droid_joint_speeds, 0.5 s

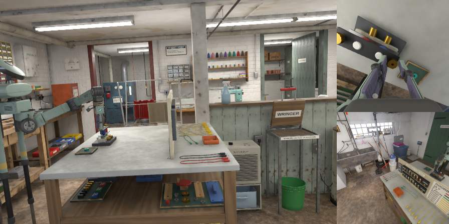R joints -41 107 76 88 73 104 107, 750 -49 998, 0 0 -100, 38 -93 0, 30. Torso joints 617. Base. Camera 1144 -1888 1316, 5 99 -13, 100 -6 -6

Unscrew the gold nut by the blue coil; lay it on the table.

[0.01, -0.05, -0.05, 0.01, 0.05, 0.05, 1.75, 0.75, 0.001, 0.000, 0.000, 0.000]
